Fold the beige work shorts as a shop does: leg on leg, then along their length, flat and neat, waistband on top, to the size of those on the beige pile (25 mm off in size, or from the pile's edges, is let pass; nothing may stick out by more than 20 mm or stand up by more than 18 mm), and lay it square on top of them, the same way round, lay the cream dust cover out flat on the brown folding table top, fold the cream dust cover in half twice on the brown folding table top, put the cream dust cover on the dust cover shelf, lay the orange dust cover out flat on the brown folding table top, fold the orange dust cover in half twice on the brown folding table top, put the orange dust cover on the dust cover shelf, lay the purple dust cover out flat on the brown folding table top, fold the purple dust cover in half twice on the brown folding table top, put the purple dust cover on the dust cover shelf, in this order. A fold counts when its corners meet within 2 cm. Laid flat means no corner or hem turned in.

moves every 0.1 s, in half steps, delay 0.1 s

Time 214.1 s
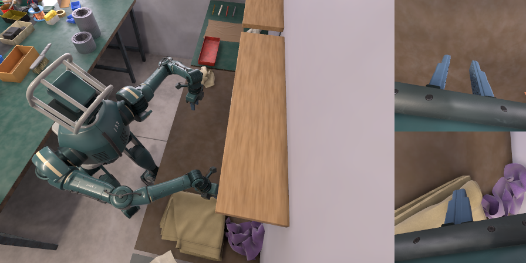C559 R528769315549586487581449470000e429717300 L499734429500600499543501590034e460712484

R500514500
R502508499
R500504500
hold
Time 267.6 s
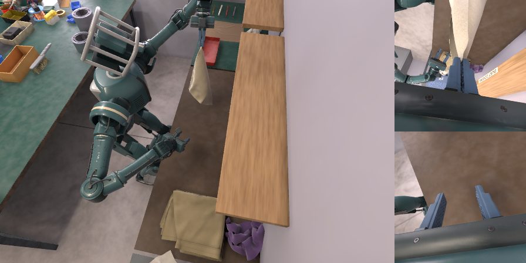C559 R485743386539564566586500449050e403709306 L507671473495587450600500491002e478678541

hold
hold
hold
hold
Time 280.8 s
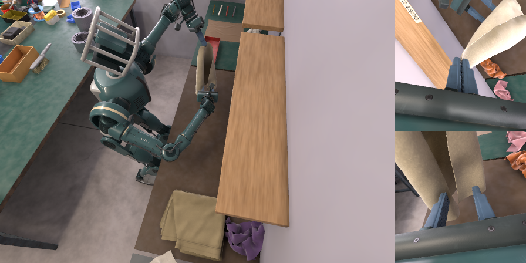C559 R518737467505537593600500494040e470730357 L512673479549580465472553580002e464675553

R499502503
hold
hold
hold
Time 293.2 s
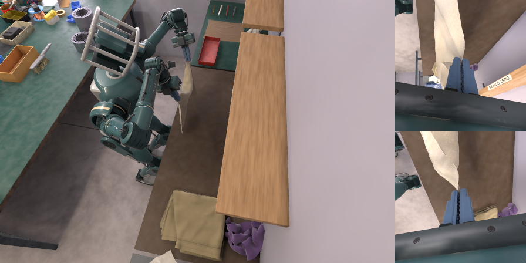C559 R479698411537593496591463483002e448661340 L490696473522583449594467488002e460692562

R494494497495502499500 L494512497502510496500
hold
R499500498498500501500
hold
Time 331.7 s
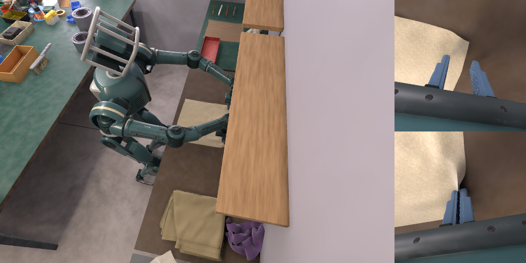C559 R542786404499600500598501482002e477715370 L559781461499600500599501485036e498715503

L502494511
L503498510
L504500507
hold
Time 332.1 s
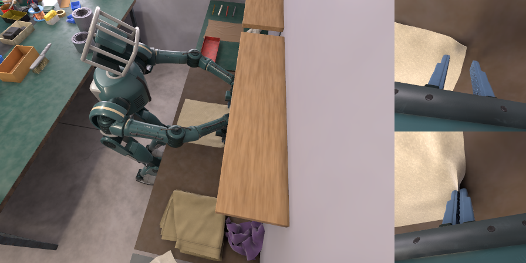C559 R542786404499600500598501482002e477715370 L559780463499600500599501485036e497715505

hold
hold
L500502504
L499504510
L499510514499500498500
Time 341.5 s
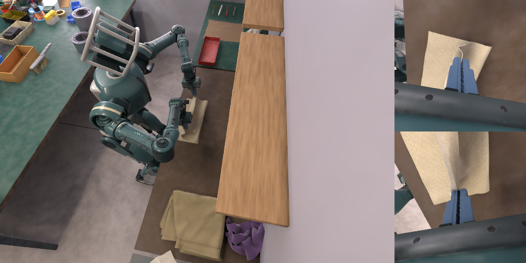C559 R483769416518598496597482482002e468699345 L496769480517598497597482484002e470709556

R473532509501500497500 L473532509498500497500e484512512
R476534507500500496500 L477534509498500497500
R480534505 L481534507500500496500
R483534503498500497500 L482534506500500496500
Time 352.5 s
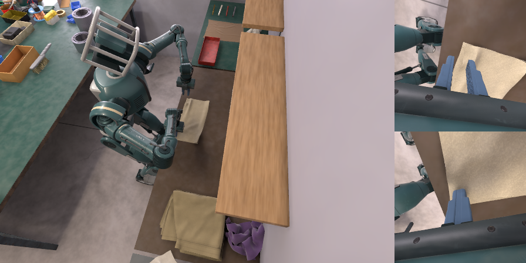C559 R469784413500600499598500482000e467707341 L483771484496600501599504484022e470709557

hold
hold
hold
R500502500
hold
R500502500
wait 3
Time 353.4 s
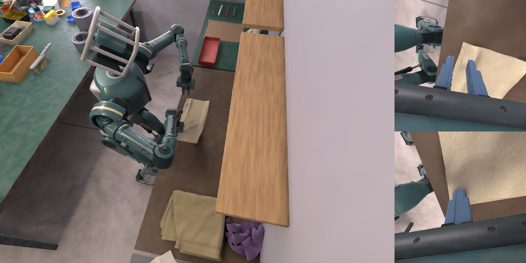C559 R469785413500600499598500481000e467708341 L483771484496600501599504484022e470709557

R501500497
R501502495
R502502492
R504502491
R504502491
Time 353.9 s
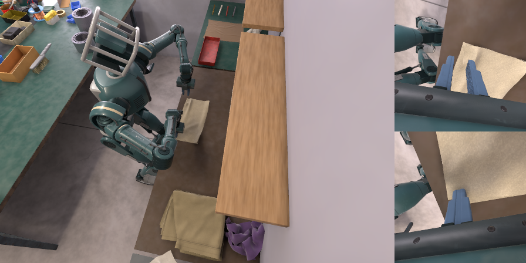C559 R469785411500600499598500482000e466708340 L483771484496600501599504484022e470709557

R504502491
R502502492
R502502492
R503502494
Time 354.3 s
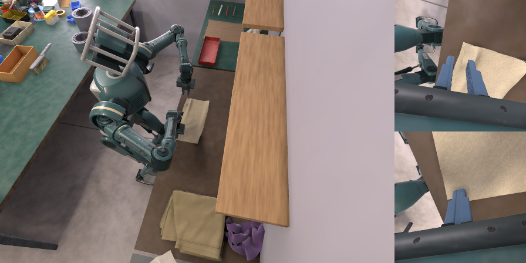C559 R470785410500600499598500481000e465707338 L483771484496600501599504484022e470709557

hold
hold
hold
R500504500
hold
R500506500
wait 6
R500494500
R500488500
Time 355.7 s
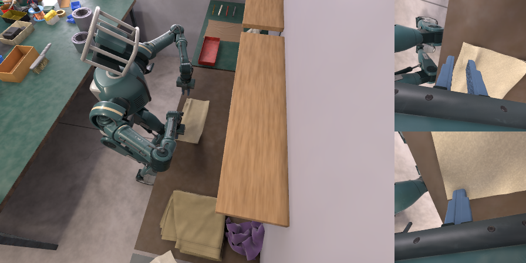C559 R470785409500600499598500481000e464707338 L483771484496600501599504484022e470709557

R500476500
R500466500
R500460500
R500460500
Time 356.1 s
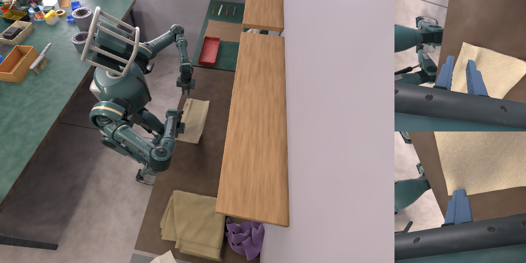C559 R470779409500600499598500482000e464704337 L483771484496600501599504484022e470709557

R500464500
R501470502
R500478500
R500484500
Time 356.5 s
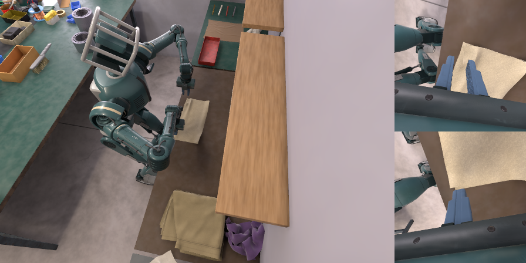C559 R470772410500600499598500482000e463700336 L483771484496600501599504484022e470709557

hold
hold
R500500500
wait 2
B500505500
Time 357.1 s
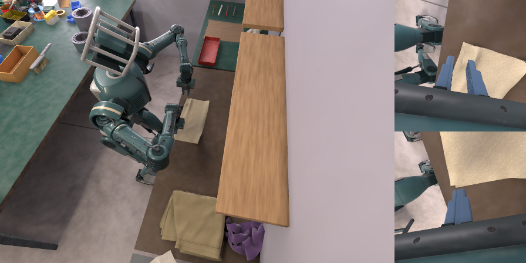C559 R470770409500600499598500481000e463699336 L483771484496600501599504484022e470709557

B500513499
B500521498
B500526498
B501527498
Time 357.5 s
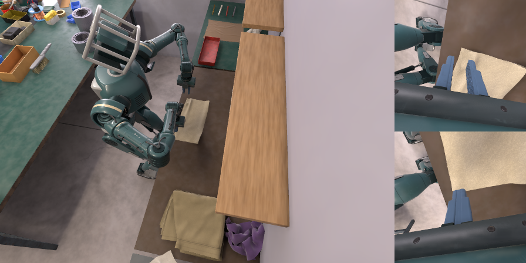C559 R471770416500600499598500481000e464699344 L485771490496600501599504483022e471709564

B501524498
B500517499
B500509500
hold
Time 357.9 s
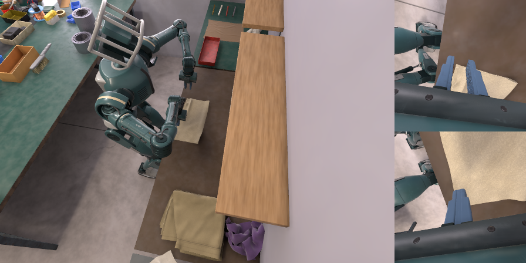C559 R473770425500600499598500481000e465699352 L487771499496600501598504483022e473709572

hold
hold
L500500500
hold
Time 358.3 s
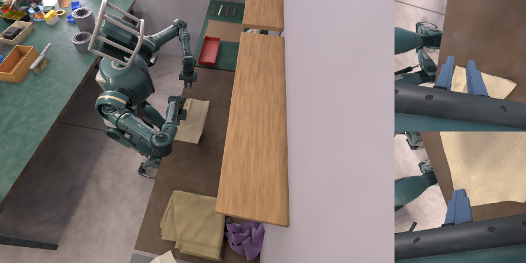C559 R473770424500600499598500481000e465699351 L487771498496600501598504483022e473709571

hold
R500498500 L500498500
R500486500e500486500 L500486500e500486500
R500470500e500468500 L500470500e500468500
R500458500e500458500 L500458500e500458500
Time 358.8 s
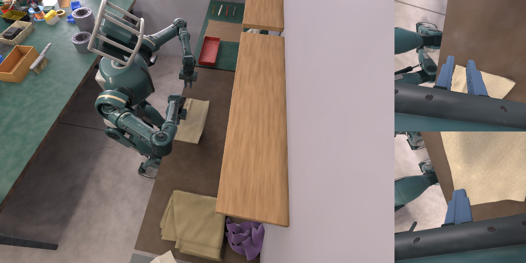C559 R473767424500600499598500481000e465696351 L487767498496600501598504483022e473706571

R500456500e500458500 L500456500e500458500
R500462500e500462500 L500462500e500462500
R500478500e500476500 L498478501e499476498
Le498494501
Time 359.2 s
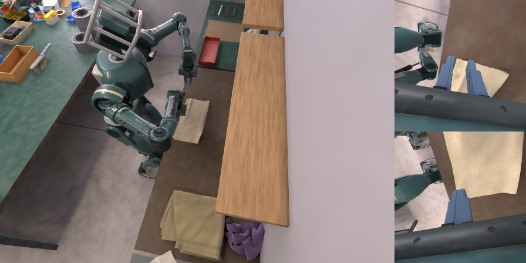C559 R473759424500600499598500481000e465688351 L487760498496600501598504483022e473698572

hold
hold
hold
hold
R501500506500506500540 L509500495500506500520
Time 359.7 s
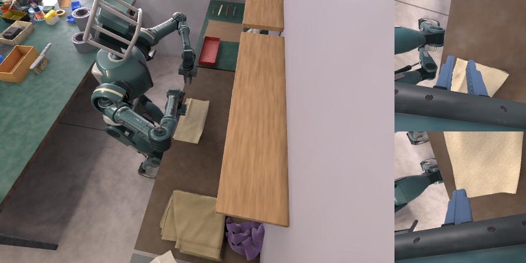C559 R473759425500600499598500481000e465688352 L487760499496600501598504483022e473698572

R503500512502512499540 L520500491500514500500
R504500519502518499540 L530500485499522498500
R507502524503524498532 L538500482499528498500
R507502528503526498500 L542502480499530498500
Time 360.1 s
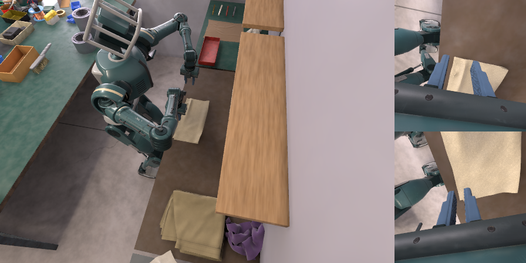C559 R474759428501600500596500470023e467689354 L491760496497600501596504471042e477699568

R508502530503526498500 L540502481499530498500
R509502532503526498500 L537502481499530498500
R507504533503526498500 L536502482499530498500
R507504533503526498500 L534504483499530498500e519494477
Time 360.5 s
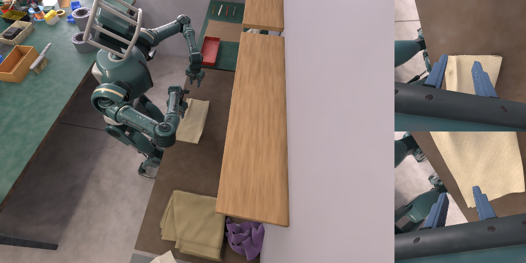C559 R475760434502600503588499452042e471691360 L500760492497600501586503450042e482699563

R510504533503526498500 L532504484499530498500
R510504533503526498500 L529504483499530498500
R509504536502526496500 L526506485499530498500
R508504537502526496500 L522506485499530498500
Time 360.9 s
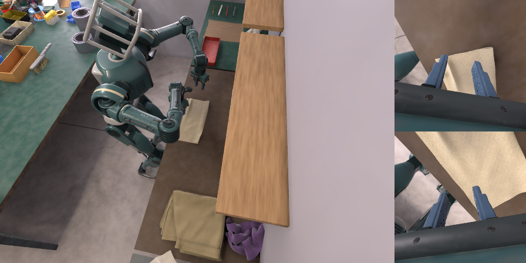C559 R477761442504600504576499435042e474692366 L507761489499600501573502431042e485699559

R509506536502526499500e517502537 L519504485499530498500
R509506536502528499500 L519504485499530498500
R510506538502528496500 L515506487497528499500
R512508541500528496500 L513508486497528499500
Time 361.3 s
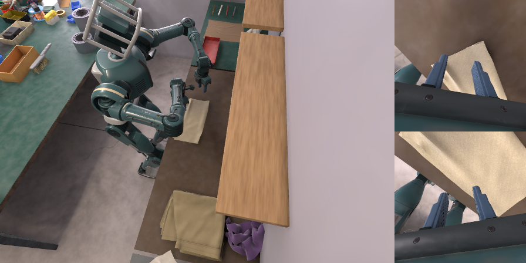C559 R479762450507600504561499421042e478693374 L511762486500600501555501417042e488699556

R513508546500530496500 L512508484497528499500
R513510550500530496500 L512510484497526499500
R515512554500530496500 L512512484497526499500
R516512555500530496500e510508566 L510512485499528498500
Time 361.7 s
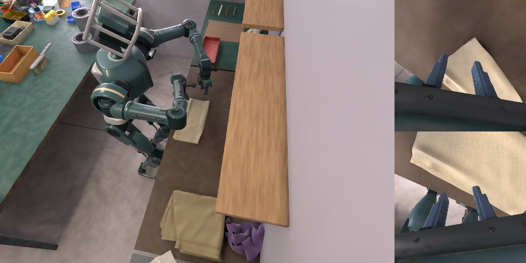C559 R482764460511599501542497409042e481696387 L514764482500600499537499407042e489700553

R514512556501530497500e508506565 L508512486499528498500
R512514553501530497500 L508514486497526499500
R513514550500530496500 L508514486497526499500
R513514546498530497500 L508512486497526499500
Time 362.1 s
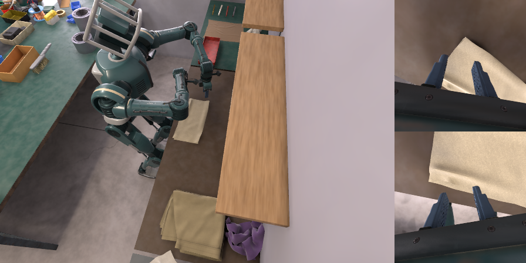C559 R485767472513599498520496402042e481698401 L516767479500600497517497401042e491702551

R512514544498528497500 L507514489498528501500
R510514538500528496500 L504514491498528501500
R510512529500530496500 L503514494499526498500
R507512519500530496500 L502514496499526498500
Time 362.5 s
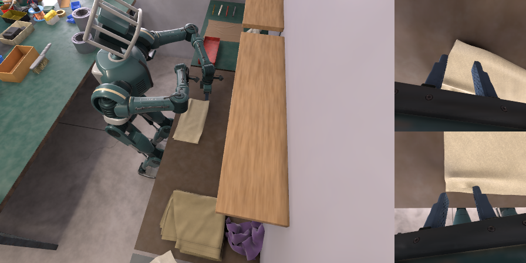C559 R487770481515599494497494400042e480701412 L517770477499600496496496400042e492703549

R503518512500526496500 L501518497497524499500e502498496
R502530508501516497500 L500530500497514499500e501504497
R502540503 L501538502e497518499
R499536503 L502536503500500500500e497518499
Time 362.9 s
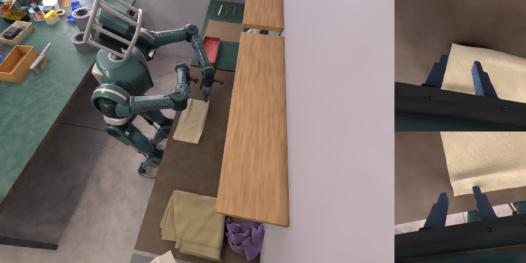C559 R488775484516598491481494402042e479705415 L517776477499600495482495402042e492705548

R501526502 L500526504
R500512500 L499514503
hold
R500500500
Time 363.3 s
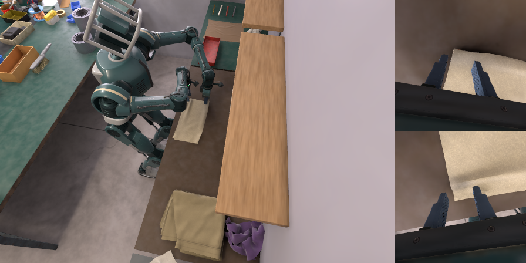C559 R488780484516598492481495402042e479707416 L517780477499600495482495402042e492707548

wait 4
L501498497
hold
L500500500
hold
hold
R499504498 L500504500
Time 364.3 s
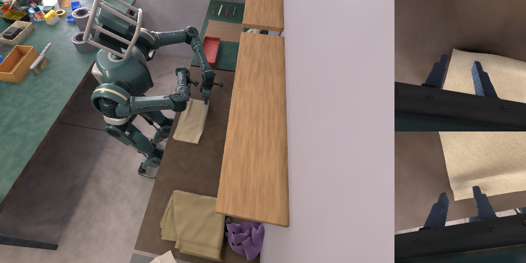C559 R488780484516598492482495402042e479707416 L517780477499600495482495402042e492707548

R499510498 L502510499
R498516497498500501500 L502516499
R496518498 L501518502
R496514498 L501514502
